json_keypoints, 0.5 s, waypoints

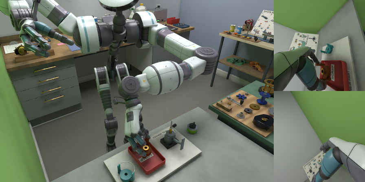R 595 -349 518, 57 73 -38, 82 -54 19, 119, tips 21 -14 152, 30 130 154, 6 130 155. L 762 -99 105, 31 43 -85, -81 58 0, 46, tips 21 -12 153, 22 -102 155, 9 -56 79. Base. Camera 1271 -335 735, -78 31 -54, 37 93 0
{"right": {"points": [526.6, -436.2, 563.8, 538.1, -311.3, 504.7, 651.8, -386.7, 530.8], "thumb": [21.3, -13.6, 151.9], "index": [29.9, 129.6, 153.6], "middle": [5.8, 130.3, 154.5]}, "left": {"points": [725.6, -150.9, 206.7, 735.3, -80.2, 104.7, 789.2, -118.5, 104.7], "thumb": [21.4, -12.2, 153.3], "index": [21.7, -101.6, 154.5], "middle": [9.0, -55.7, 78.8]}, "base": [0.0, 0.0, 0.000]}

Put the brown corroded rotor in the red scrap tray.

{"right": {"points": [526.6, -436.0, 563.8, 538.1, -311.1, 504.7, 651.8, -386.6, 530.8], "thumb": [21.2, -13.5, 151.9], "index": [30.0, 129.5, 153.6], "middle": [5.7, 130.2, 154.5]}, "left": {"points": [725.6, -150.6, 187.3, 741.5, -84.3, 85.3, 783.1, -113.9, 85.3], "thumb": [21.7, -21.9, 152.7], "index": [22.5, -92.1, 154.0], "middle": [9.0, -55.0, 79.4]}, "base": [0.1, -0.1, 0.000]}
